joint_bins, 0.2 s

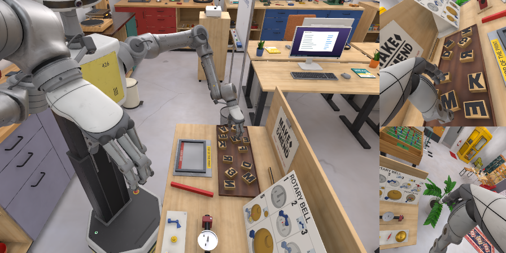R joints 80 75 -32 94 -100 99 -146, 598 -312 1484, 0 0 -100, 100 0 0, 104, tips 9 -10 133, 25 112 135, 7 113 135, -11 113 131. L joints 45 86 -98 98 31 3 48, 527 503 946, 0 0 -100, -86 50 0, 72, tips 11 -7 134, 26 -95 135, 6 -95 135, -11 -43 71. Torso joints 912. Base. Camera 852 -477 1776, -42 66 -62, 84 54 0

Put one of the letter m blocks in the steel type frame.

127 128 128 130 128 127 129 255 128 128 128 128 128 128 128 128 128 128 128 128 144 116 101 96 99 164 146 177 128 128 128 128 128 128 128 128 128 128 128 128 130 128 128 128
